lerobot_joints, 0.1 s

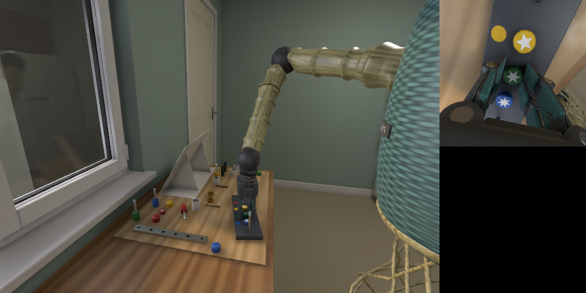R joints 103 36 29 119 -110 -39 -28, 552 -225 48, 0 0 -100, -91 -42 0, 32. Torso joints 823. Base. Camera 332 539 563, 39 -88 -28, -91 -41 1
{"j1.pos": 103.4, "j2.pos": 36.4, "j3.pos": 29.3, "j4.pos": 118.9, "j5.pos": -110.1, "j6.pos": -39.5, "j7.pos": -28.4, "grip.pos": 29, "t1.pos": 822.9, "forward.pos": 0.0, "left.pos": 0.0, "turn_left.pos": 0.0}

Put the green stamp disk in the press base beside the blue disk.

{"j1.pos": 103.4, "j2.pos": 36.4, "j3.pos": 29.3, "j4.pos": 118.9, "j5.pos": -110.2, "j6.pos": -39.5, "j7.pos": -28.4, "grip.pos": 38, "t1.pos": 822.9, "forward.pos": 0.0, "left.pos": 0.0, "turn_left.pos": 0.0}
